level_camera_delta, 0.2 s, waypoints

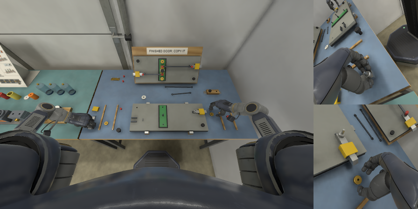R 389 647 312, 0 100 0, -50 0 87, 37, tips 15 21 124, 24 73 126, 7 73 125, -10 40 66, -22 39 59. L -435 676 220, 4 100 0, -100 4 -1, 20, tips 15 -27 124, 24 -63 125, 6 -61 125, -10 -40 66, -22 -39 60. Base. Head 0 60. Camera 692, 0 87 50, 100 0 0

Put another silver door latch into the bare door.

R500500500500500500501t500500500i500500500m500500500r500500500l500500500 L501501500500500500484t500497500i500504500m500501500r500500500l500500500 B500500500 E500499
